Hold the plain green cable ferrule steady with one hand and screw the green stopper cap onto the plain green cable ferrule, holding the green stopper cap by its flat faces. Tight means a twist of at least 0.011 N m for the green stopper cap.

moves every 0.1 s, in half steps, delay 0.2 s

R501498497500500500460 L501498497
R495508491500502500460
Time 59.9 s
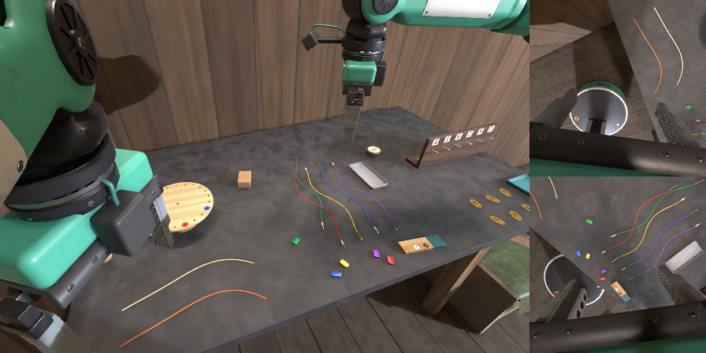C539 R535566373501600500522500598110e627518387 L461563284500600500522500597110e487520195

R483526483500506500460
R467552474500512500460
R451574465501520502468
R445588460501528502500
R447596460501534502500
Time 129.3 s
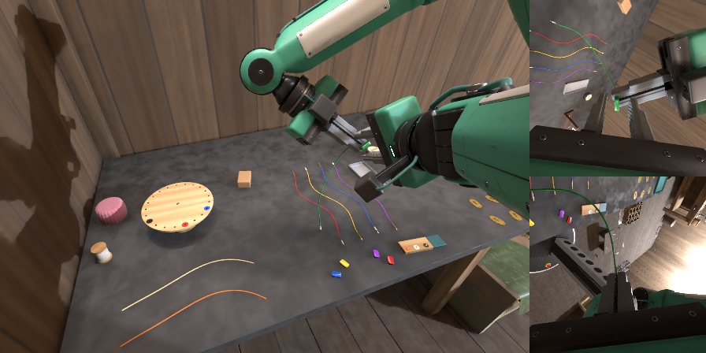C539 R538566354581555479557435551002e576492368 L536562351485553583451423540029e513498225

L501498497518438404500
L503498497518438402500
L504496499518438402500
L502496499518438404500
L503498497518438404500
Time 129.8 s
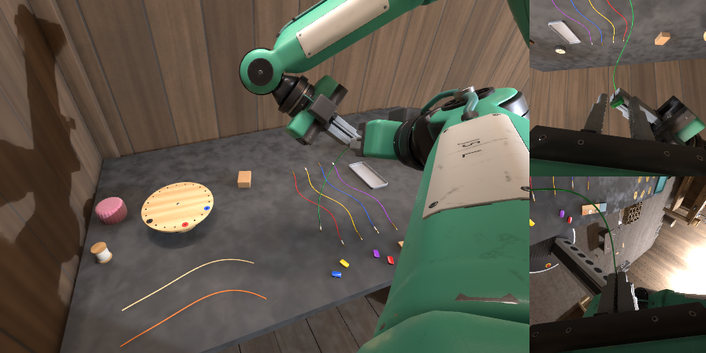C539 R538566354581555480557435551002e576492368 L536562351485553583401492487029e499522225

L503498497518438404500
L503498497518438404500
L502498499518438404500
L501498497518438404500
L501498497518438402500
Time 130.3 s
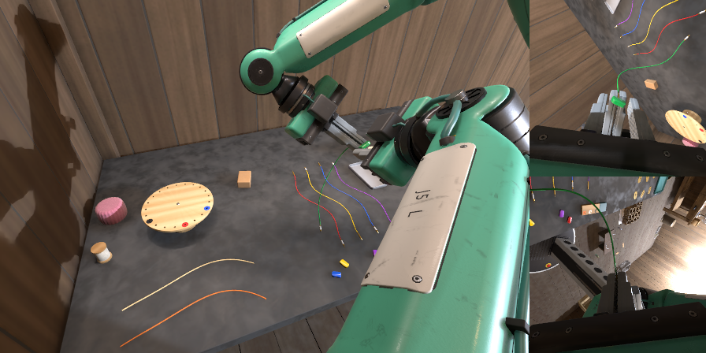C539 R538566354581555479557435551002e576492368 L536562351485553583451569447029e496547228

L501498497518438402500e521574518
L501498497516438405500e512532510
L503498497518438404500e503506503
L503496497518438404500e500500500
L501498497518438404500e500500500
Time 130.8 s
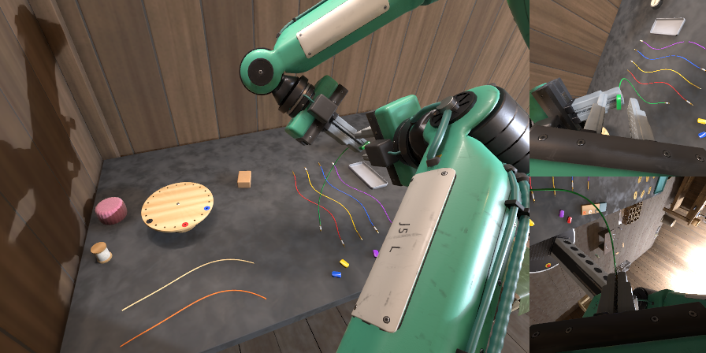C539 R538566354581555479557435551002e576492368 L536562351485554583549577459029e500567232

L501498497518438402500e503506503
L501498497518438402500e503510501
L503498497518438402500e503508501
L501498497518438402500e500500500
L501498497518438402500e500500500
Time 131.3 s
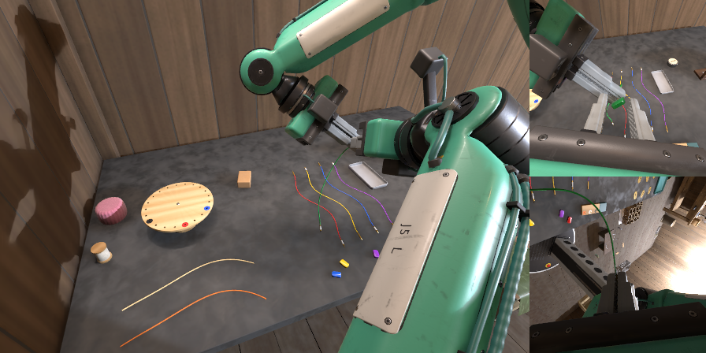C539 R538566354581555480557435551002e576492368 L536562351485553583599509512029e500568232

L501498497518438404500e500502500
L503498497518438404500e500500500
L503498497518438404500e499502498
L501496497518440404500e499502498
L501498497518440402500e512524509
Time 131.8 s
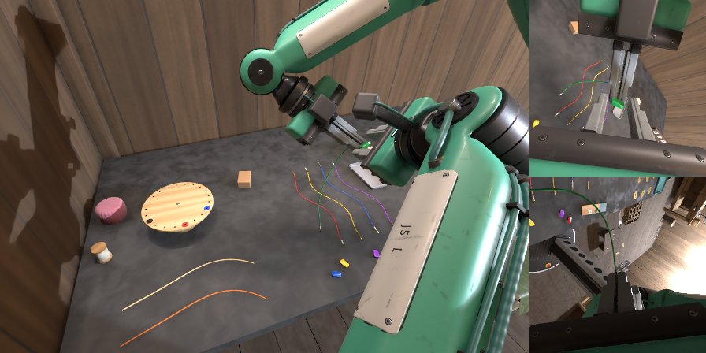C539 R538566354581555479557435551002e576492368 L536562351485553583550431553029e500568232

L501498497516442409500
L503498497511462443500e522544513
L504498499504486477500
L501498497501498497500
L501498497500500500471
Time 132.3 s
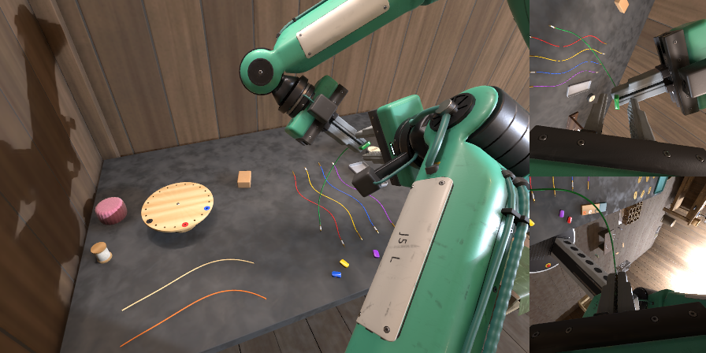C539 R538566354581555480557435551002e576492368 L536562351485553583462419545029e504576234

hold
hold
L501496497
L501496497501504508500
L501496497495524540500
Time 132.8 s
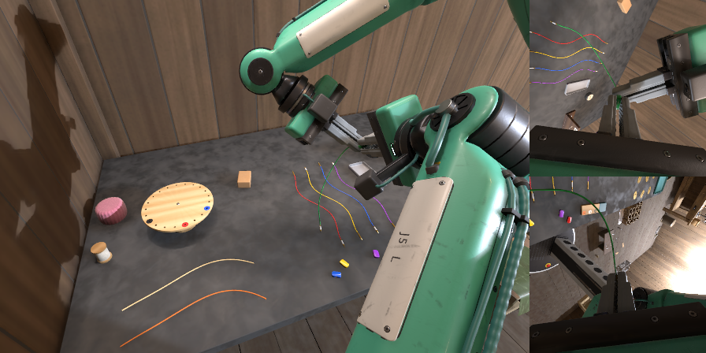C539 R538566354581555480557435551002e576492368 L536562351485554583460420545005e504575234

L501496497489548574500
L501496497483560593500e466408478
L501498497482562598500
Re496504501 L501498497483562600500e480398480
L501498497482562598500
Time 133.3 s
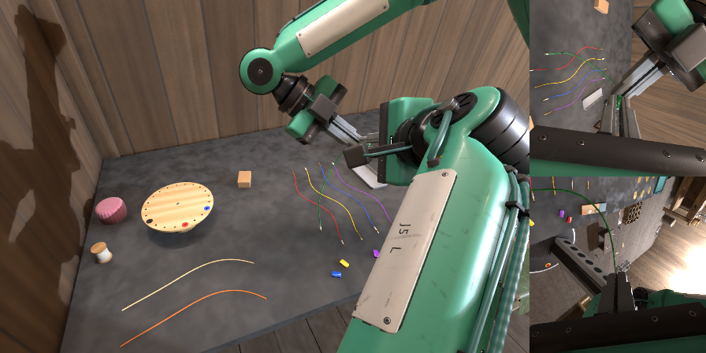C539 R537566354581555479557435551002e576492368 L536562351486553583511417555005e499564231

L501496497482560598500e497398486
L501498497484560597500
L501498497484560597500e511402490
L501498497482560598500
L501498497482560598500
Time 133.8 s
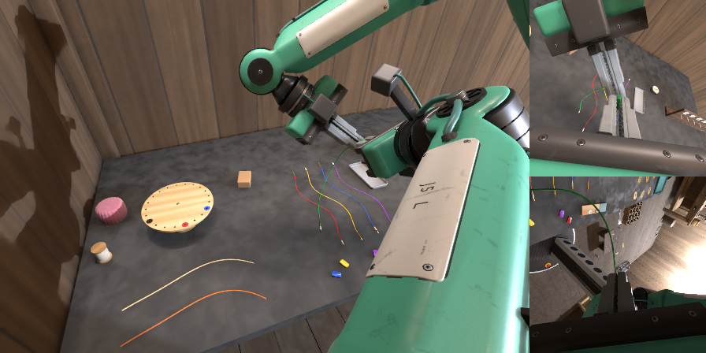C539 R538566354581555480557435551002e576492368 L536562351485553583591474533005e496538226

L501498497484560597500e533408497
L499498498482562598500
L501498497482560598500
L501498497483560600500e559410504
L501498497484560597500
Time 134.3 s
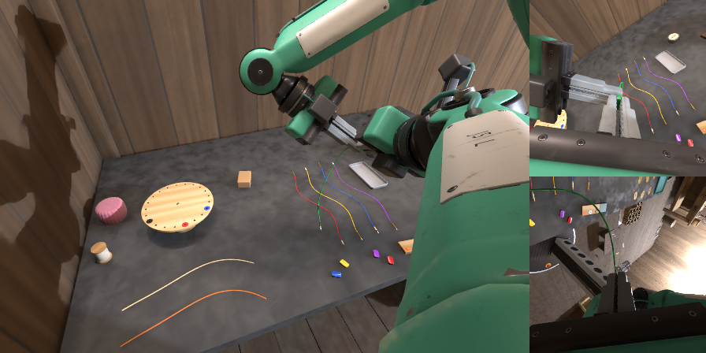C539 R537566354581555480557435551002e576492368 L536562351486553583580556478005e503513224

L499498498484560597500e549442506
L499498498482560598500e525476506
L499498496482560598500e504500505
L499498498484560597500e499504504
L499498498485560599500e499504504
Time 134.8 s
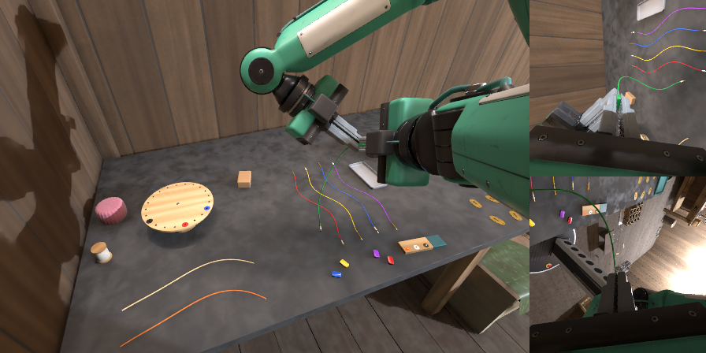C539 R538566354581555480557436551002e576492368 L536562351486553583488583445005e515496225

L501498497485560599500e499504504
L501498497484560597500e499504503
L499498498482562598500e497506503
L499498498482560598500e499504503
L499498498483562600500e499504503
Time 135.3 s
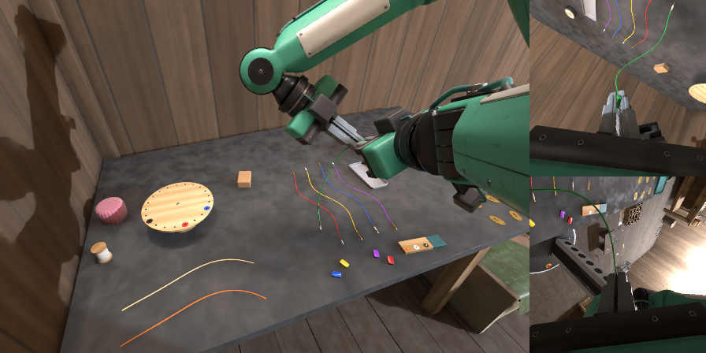C539 R538566354581555480557435551002e576492368 L536562351485553583409527467005e515496225

L499498498483562600500e499506503
L501498497484562597500e499504503
L499498498484560597500e501500504
L499498498484556591524e501500504
L499498498490536559500e499504503
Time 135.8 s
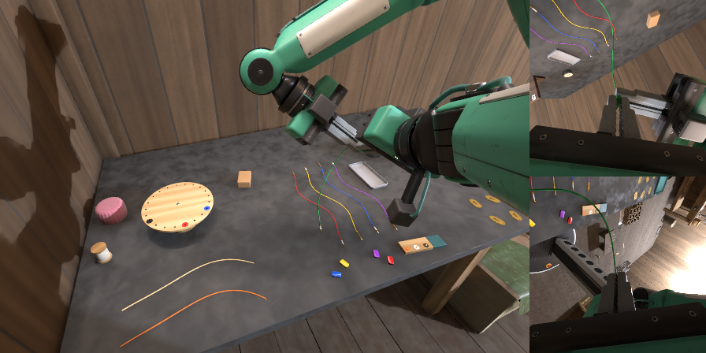C539 R537566354581555480557435551002e576492368 L536562351485553583421443522005e515496225

L503498497496516523500
hold
hold
hold
L502498499508476463500
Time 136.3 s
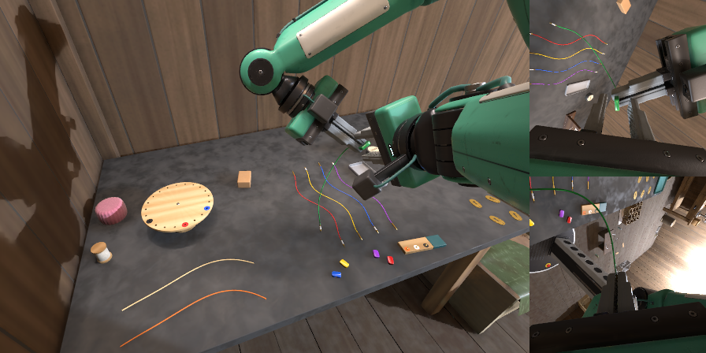C539 R538566354581555479557435551002e576492368 L536562351485553583461420545029e516495225

L502498499514452427500
L501498497516442409500
L501498496517442411500
L501498497518442410500
L504498499518442410500
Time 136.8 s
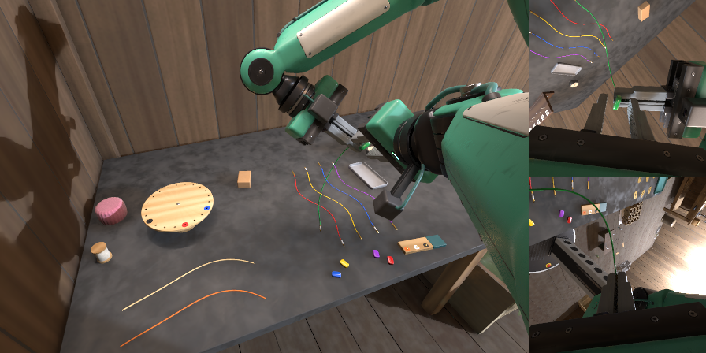C539 R538566354581555479557435551002e576492368 L536562351485554583422442523029e507506225

L504498499518442408500
L503498497517444411500
L501498497516442409500
L501496497516442409500
L504498499517442411500
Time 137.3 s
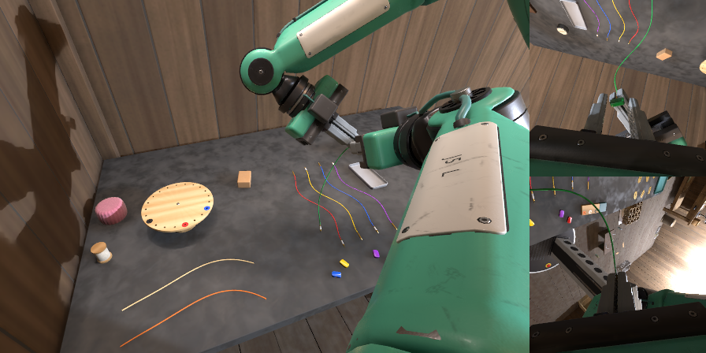C539 R538566354581555479557435551002e576492368 L536562351485553583406519471029e497529225

L503498497518442410500
L503498497518442410500
L501498497516442409500
L502498499516442409500
L502498499516446415500
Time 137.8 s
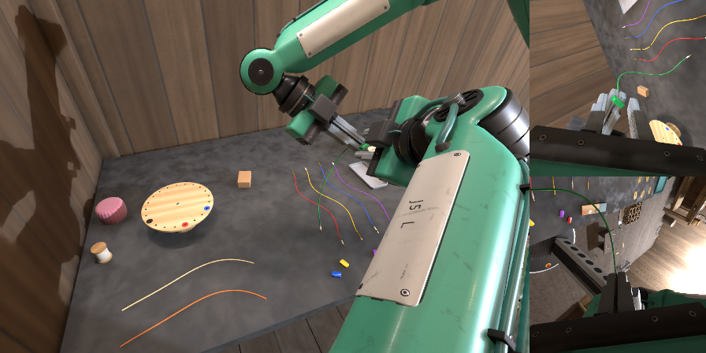C539 R538566354581555479557435551002e576492368 L536562351485553583474579445029e496553229

L501498497511464447500e515542512
L503496497503486480500
hold
L501498497500500500471
hold
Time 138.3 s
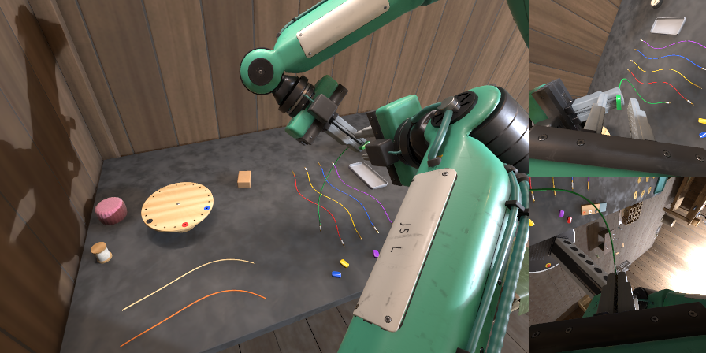C539 R538566354581555479557435551002e576492368 L536562351485553583540580456029e500568232

hold
L501496497
L501496497500504506500
L501496497495524538500
L501496497489544570500
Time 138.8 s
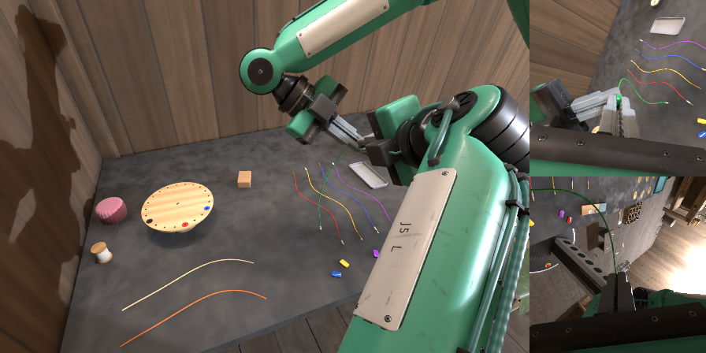C539 R538566354581555480557435551002e576492368 L536562351485554583540580455005e500568232

L501496497485556588500
L503498497484558591500
L501498497484558591500
L501498497485558593500
L501498497485558593500
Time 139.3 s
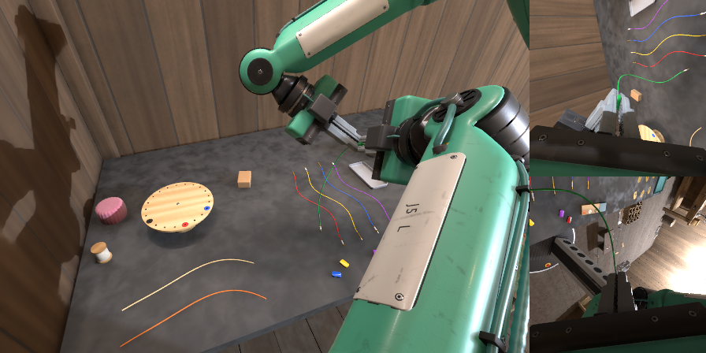C539 R537566354581555479557435551002e576492368 L536562351485553583473579445005e496551228

L501498497484556591500
L501498497484556591500
L501498497484556591500
L501498497484556591500
L501498497485558593500
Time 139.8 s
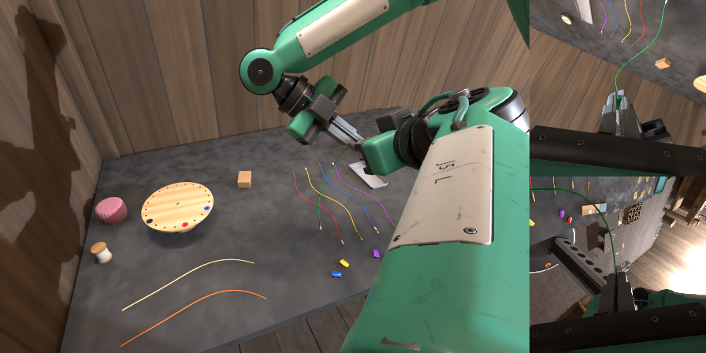C539 R537566354581555480557435551002e576492368 L536562351485553583406518472005e498527225

L501498497485558593500
L501498497484556591500
L501498497483556593500
L499498498485554586500e556434507
L499498496490534555500e529468504
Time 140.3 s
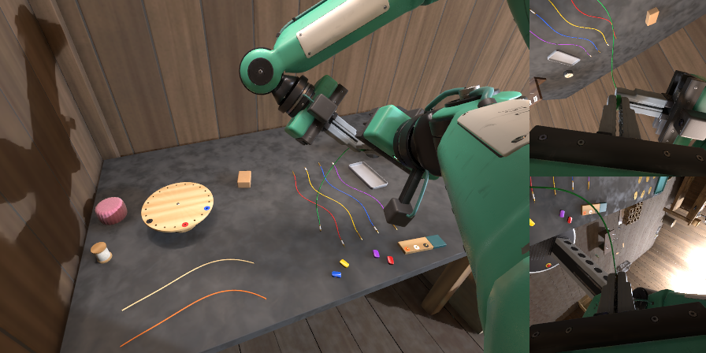C539 R537566354581555480557436551002e576492368 L536562351486553584422442523005e508504224

L499498496495512521524
hold
hold
hold
hold
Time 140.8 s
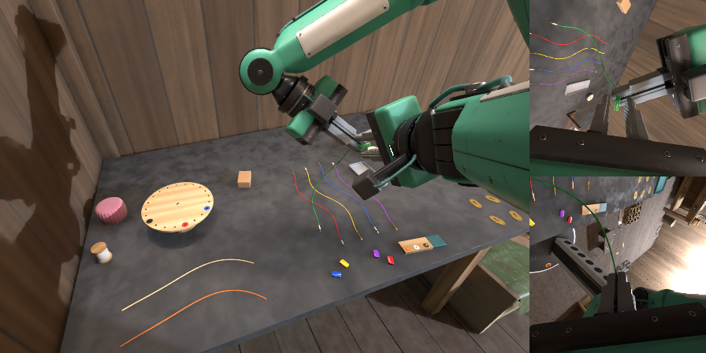C539 R537566354581555479557435551002e576492368 L536562351485553583461420545029e516495225

hold
hold
hold
hold
hold
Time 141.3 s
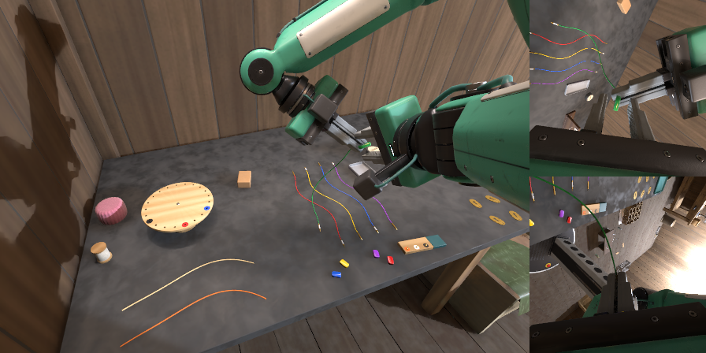C539 R538566354581555479557435551002e576492368 L536562351485553583460420544029e516495225

hold
hold
hold
hold
hold
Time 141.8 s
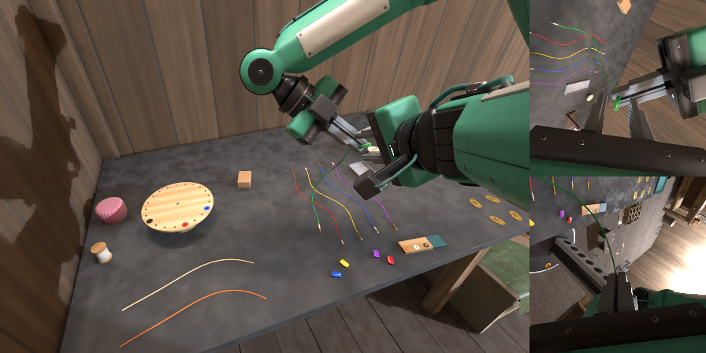C539 R538566354581555479557435551002e576492368 L536562351485553583460420544029e516495225

hold
hold
hold
hold
L504492488
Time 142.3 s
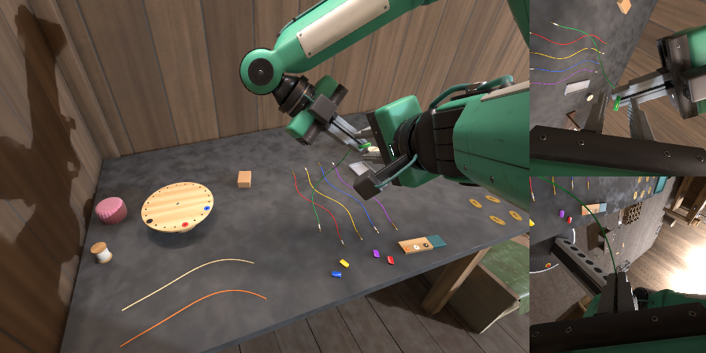C539 R538566354581555479557435551002e576492368 L536562351485553583460420544029e516495225

L506486476e507480485
L508476463502496495500e512468474
R504496501498498501500 L510472456503492486500e502472465
R512496515494494506500 L510468452504484477500
R519494536485488512500e534510522 L508472452505480468500
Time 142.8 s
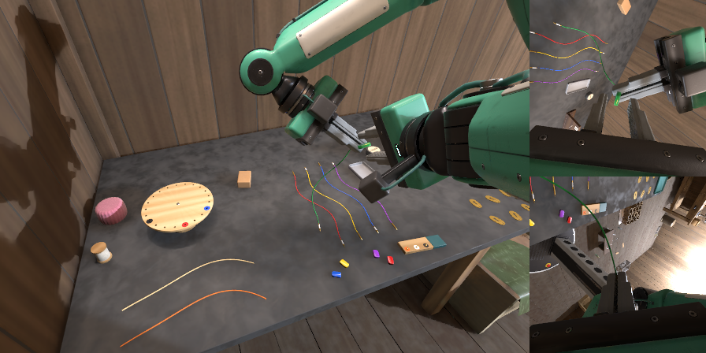C539 R538566354581555479557435551002e576492368 L537560347485553583459420544029e517491222

R531496563473478520500e558512530 L510474458506478464500
R540498581465468528500e575518537 L509474461507476461500
R546504590461462533500e582526538 L510474462508476463500
R546510592461456533500e576520528 L509476461508476463500
R540518592463454533500e562510513 L509476461505476462500
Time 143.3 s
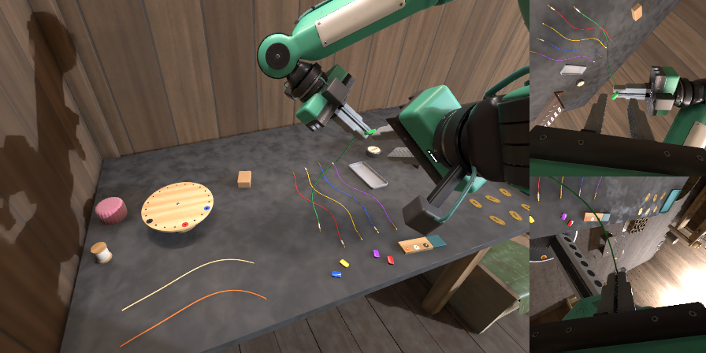C539 R543566366576562480556454569002e588495375 L539552336485553583432434530029e511490211

R535524590466452534500e548500504 L506474459506476464500e468526471
R528532590467450533500e537498502 L506474459505480468500e469526473
R523538592469448532500e527502503 L508478463505484473500
R515544594471446532500e528528518 L506480470503488480500
R510550592472444534500e533556533 L506486476502492487500
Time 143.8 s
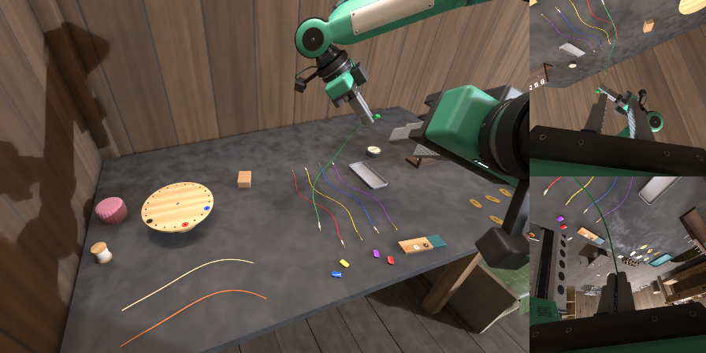C539 R553571390561577484529497596002e605497379 L540546326485553583410459510029e503495203

R501556589476442532500 L506490487502496495500
R491558586477442532500
R480560584479440531500 L501500497500500500500
R471562579481438530500
R463562573485438529500
